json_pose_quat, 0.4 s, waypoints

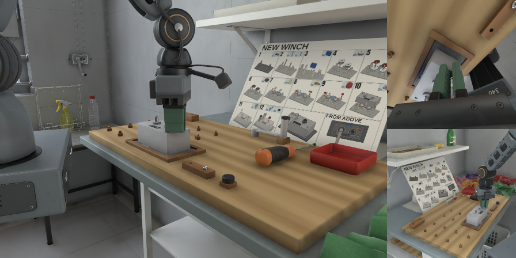R 395 -26 85, 0 0 -100, -46 -89 0, 8. Camera 234 -589 219, 33 92 -24, 94 -34 0
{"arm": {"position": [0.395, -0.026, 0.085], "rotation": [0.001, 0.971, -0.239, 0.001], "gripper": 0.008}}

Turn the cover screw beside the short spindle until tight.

{"arm": {"position": [0.386, -0.032, 0.085], "rotation": [0.001, 0.769, -0.639, 0.000], "gripper": 0.000}}
